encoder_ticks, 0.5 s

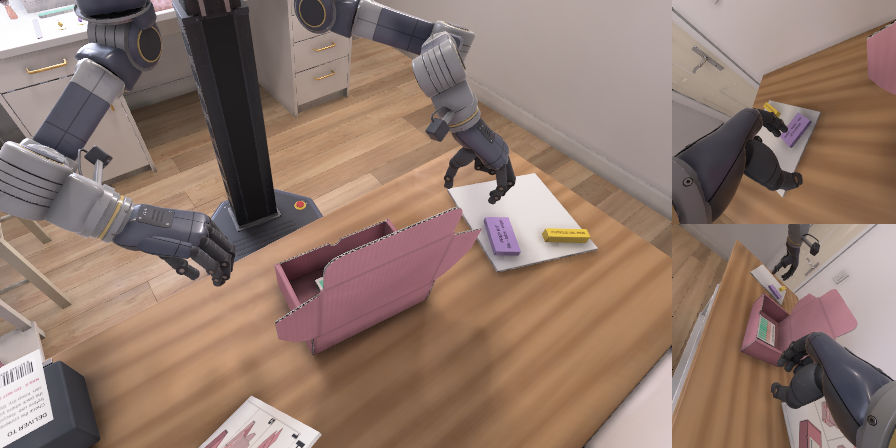R joints 46 72 -48 74 92 -87 -56, 572 -220 153, 22 12 -97, 27 95 18, 26, tips 15 26 124, 22 67 125, 5 67 125, -13 68 121, -28 70 109. L joints 39 82 -71 84 42 -100 73, 596 273 120, 0 0 -100, -76 -65 0, 68, tips 15 -5 125, 24 -88 126, 6 -88 125, -10 -40 66, -22 -39 60. Torso joints 458. Base. Camera 930 -203 639, -55 31 -77, 46 89 2
2568,2862,1502,2888,3094,1053,1411,26,15,26,124,22,67,125,5,67,125,-13,68,121,-28,70,109,2497,2985,1243,3002,2531,913,2880,68,15,-5,125,24,-88,126,6,-88,125,-10,-40,66,-22,-39,60,458,0,0,2048

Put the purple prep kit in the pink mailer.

2569,2862,1503,2891,3094,1052,1413,26,15,26,124,22,67,125,5,66,125,-13,68,122,-28,70,109,2396,2997,1226,2692,2471,959,2955,68,15,-5,125,23,-88,125,6,-89,125,-10,-40,66,-21,-39,60,458,0,0,2048
